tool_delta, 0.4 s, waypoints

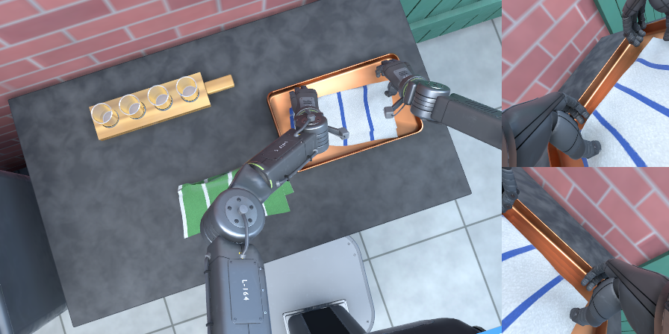R 343 1094 310, 0 100 0, -32 0 95, 38, tips 12 14 104, 18 65 105, 3 64 105, -11 65 102, -23 66 92. L 142 1093 246, 0 100 0, 2 0 -100, 38, tips 13 -14 104, 18 -65 105, 3 -64 105, -11 -65 103, -23 -67 92. Base. Camera 1125, 0 100 9, 100 0 0

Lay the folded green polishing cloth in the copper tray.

R536490447500500499501t500500500i500500501m500500500r500500500l500499500 L470517448500501497501t500500500i500501500m500500500r499500500l500500500 B500500500
